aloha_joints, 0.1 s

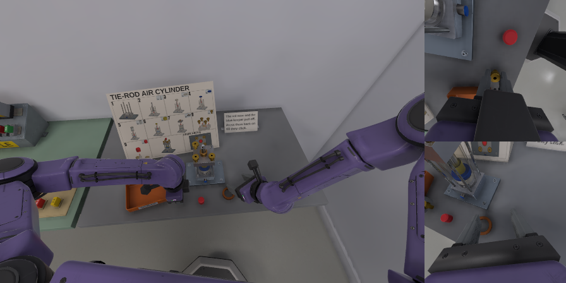R joints 119 15 24 128 -16 43 124, 434 -58 55, 52 45 -73, 66 -76 0, 65. L joints 72 54 81 126 -86 -92 24, 362 156 29, 0 0 -100, -98 -19 0, 21. Torso joints 824. Base. Head 6 51. Camera 125 8 684, 62 6 -78, 10 -99 0
[1.249, 0.937, 1.407, 2.191, -1.506, -1.606, 0.417, 0.23, 2.079, 0.258, 0.418, 2.238, -0.288, 0.757, 2.171, 0.70, 0.824, 0.000, 0.000, 0.000, 0.102, 0.899]

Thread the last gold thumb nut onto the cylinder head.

[1.281, 0.942, 1.413, 2.208, -1.464, -1.629, 0.447, 0.00, 2.079, 0.258, 0.418, 2.239, -0.288, 0.757, 2.171, 0.70, 0.825, 0.000, 0.000, 0.000, 0.102, 0.898]
